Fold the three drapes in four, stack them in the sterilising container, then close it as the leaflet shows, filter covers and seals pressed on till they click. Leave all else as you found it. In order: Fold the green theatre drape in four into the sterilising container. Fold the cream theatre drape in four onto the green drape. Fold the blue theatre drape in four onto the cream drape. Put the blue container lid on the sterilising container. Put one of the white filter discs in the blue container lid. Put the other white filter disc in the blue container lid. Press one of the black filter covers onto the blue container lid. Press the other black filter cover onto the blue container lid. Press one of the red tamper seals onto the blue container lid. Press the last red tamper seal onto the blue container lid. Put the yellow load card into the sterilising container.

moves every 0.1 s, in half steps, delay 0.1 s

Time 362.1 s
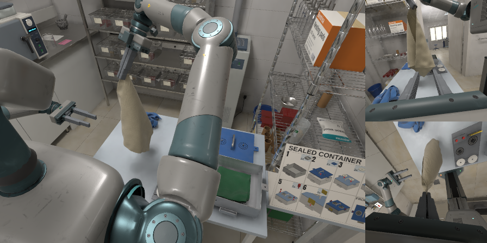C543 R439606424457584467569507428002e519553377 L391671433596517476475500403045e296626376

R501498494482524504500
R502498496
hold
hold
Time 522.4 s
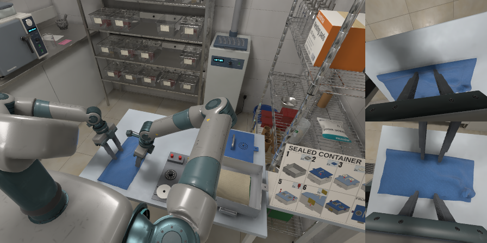C543 R444726415472596510533500594050e530616383 L413726426528595490534500594050e321629404

R500506498 L504506496
R500506498 L504506498
R498506498 L504506498
R498506498 L504504498
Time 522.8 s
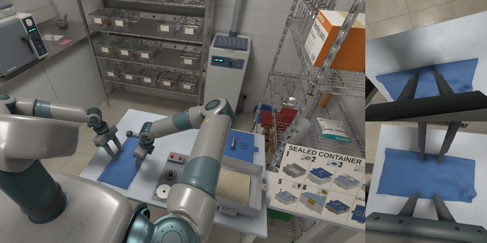C543 R444727415473596510533500594050e530617383 L413727426528595490534500594050e322630404

R498506498 L504504498
R500506498
R500506498 L502504498
hold
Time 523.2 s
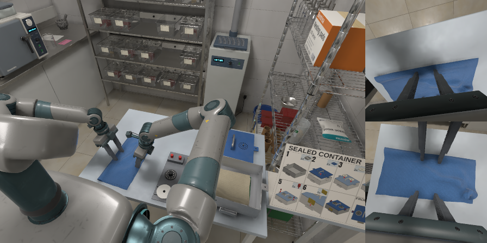C543 R444728415473596510533500594050e530618384 L414728426528595490534500594050e322630405

hold
R500506498500500500493 L502504498500500502493
hold
R500504498 L502504496500500500493
R502504498500500500493
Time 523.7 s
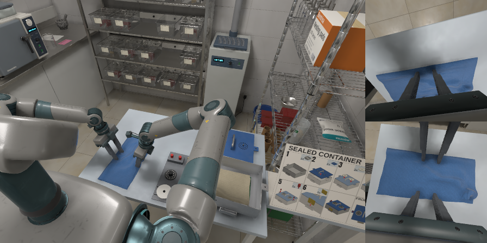C543 R444728415473596510533500594043e529618384 L414728426528596490533500594043e322630405

L500504496500500500493
R502504498500500500493
L500504496500500500493
R502506498500500500493
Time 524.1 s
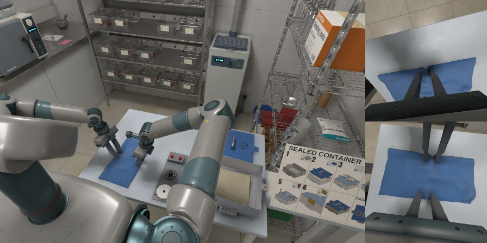C543 R443728415473596510533500594029e529618384 L414728426528596490533500594029e322630405

L500504496500500500493
R502504496500500500493
L502504496498500502494
R502506496500500500494
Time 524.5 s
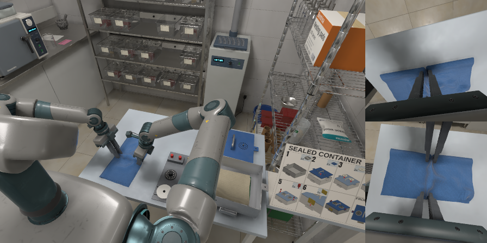C543 R443728415472596510533500594015e530618384 L414728426528595490534500594016e322630405

L502504498500500500497
R502504498500500500497 L500504498500500500500
L500504496500500500497
R502506498500500500497
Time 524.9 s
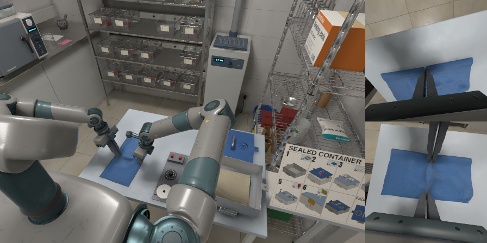C543 R443728415472596510533500594005e530618384 L414728426528596490533500594004e322630405

L500506496
hold
R502504496
L500504496500500500504
R502506498500502500504
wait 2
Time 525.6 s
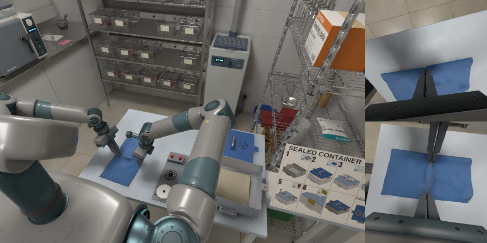C543 R443728415472596510533500594005e530618384 L414728426528595490534500594003e322630405

R502504496 L500506496
hold
hold
R502506498 L500504496
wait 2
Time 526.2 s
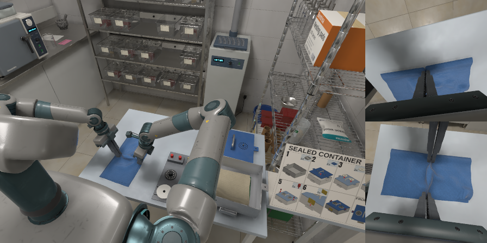C543 R443728415472596510534500594005e530618384 L414728426528595490534500594003e322630405

hold
R502492496500498500500 L500492496
R502480498 L500480496
R502466498 L500466496498498502500
R504456498500498498500 L500458496
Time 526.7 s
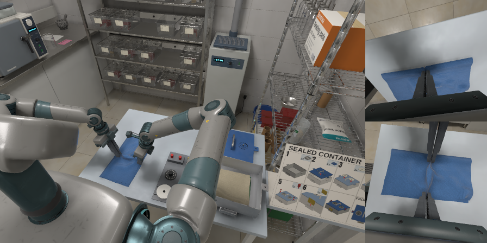C543 R444728415472596510533500594005e530618383 L414727426528595490533500594003e322630404

R504454496 L499456494500498502500
R504454496500496498500 L499456494
R502452498 L500452496500498500500
R502446500 L500446496500498500500e496470498
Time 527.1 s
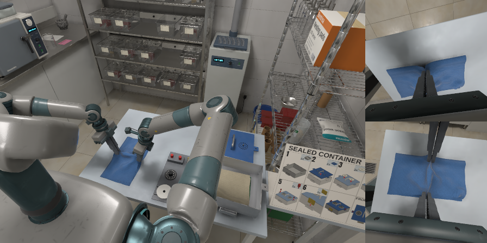C543 R444721415473596509532500595005e531613383 L414721425527596490532500595003e320627404

R502442500500498500500 L500442496500496500500
R502438498e505462493 L500438496
R504438498500496500500e509460491 L500438496
R502438498 L500436496500498502500
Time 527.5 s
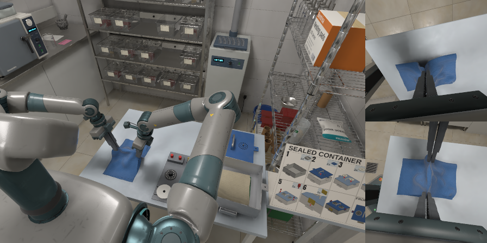C543 R444712416473596509531500595005e532608382 L413712425528596491531500595003e319622403

R502438500500496500500 L500438496500498502500
R502438498 L500438496500496502500
R504438500500498500500 L500438496
R504438498500498500500 L500438496
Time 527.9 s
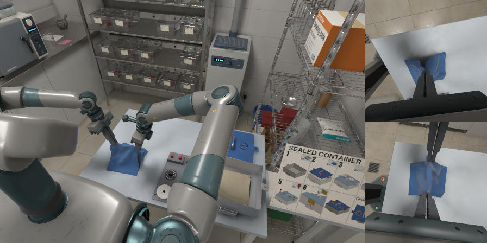C543 R444703416473596508529500596005e533601380 L413703425528596491530500596003e318617402

R504438498 L500438496500498500500
R502438498500496500500 L500438496500498500500
R502438498 L500438496
R502440498 L500440496500498500500
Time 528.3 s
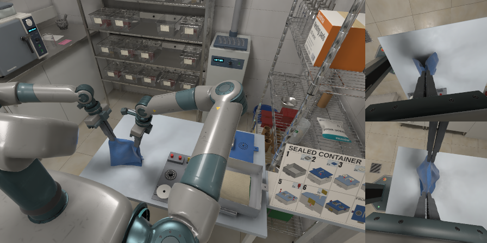C543 R444693416472596508528500596005e535596378 L413693425528596491528500596003e316614401

R502456498500498500500 L502456498
R504474498
hold
hold
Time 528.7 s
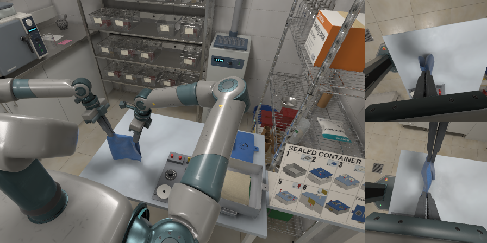C543 R444686416472596507527500596005e536593377 L413686425528596491527501596003e316611400

R502498498 L500496498
hold
hold
hold
